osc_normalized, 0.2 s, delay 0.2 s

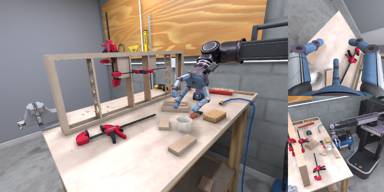R 705 -129 174, 39 67 -63, 92 -26 29, 75, tips 0 -45 146, 39 23 146, -40 23 146. Camera 666 335 330, 34 -90 -27, -94 -34 -7

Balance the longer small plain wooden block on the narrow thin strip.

[0.004, 0.004, 0.000, -0.004, -0.013, 0.010, -0.06, 0.000, 0.000, 0.000, 0.000, 0.000, 0.000, 0.000, 0.000, 0.000]
